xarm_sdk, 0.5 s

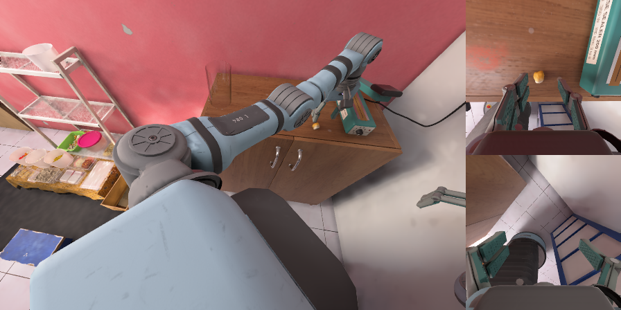R 552 -212 52, 0 0 -100, 0 -100 0, 120. L 601 215 72, 16 0 -99, 75 -64 12, 55. Camera 61 57 482, 32 44 -84, 81 -59 0
right.set_servo_cartesian([552.4, -212.2, 52.1, 180.0, 0.0, 0.0])
right.set_gripper_position(850)
left.set_servo_cartesian([600.6, 214.9, 72.1, 172.9, -5.8, 50.2])
left.set_gripper_position(389)

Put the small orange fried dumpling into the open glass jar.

right.set_servo_cartesian([552.6, -212.3, 51.0, 180.0, 0.0, 0.0])
left.set_servo_cartesian([597.1, 217.5, 39.7, 173.8, -5.7, 50.1])
left.set_gripper_position(318)
